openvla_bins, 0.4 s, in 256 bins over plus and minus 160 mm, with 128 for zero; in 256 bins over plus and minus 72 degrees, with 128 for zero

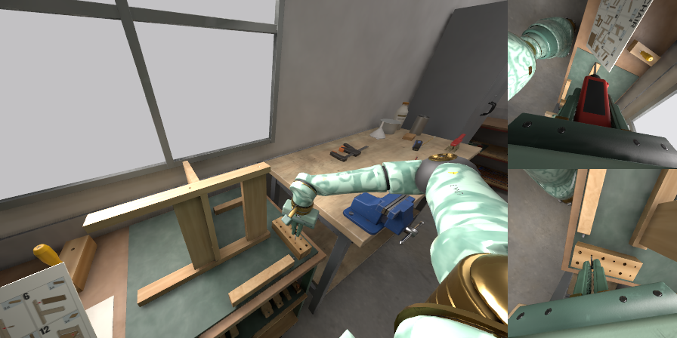R 156 232 623, 0 85 53, -86 -27 43, 6. L -443 55 158, 20 71 67, -68 -39 62, 42. Base. Head -31 32. Camera 657, 0 -85 -53

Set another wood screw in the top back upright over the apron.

97 87 76 126 136 132 9 128 128 128 128 128 128 74 128 128 128 128 128
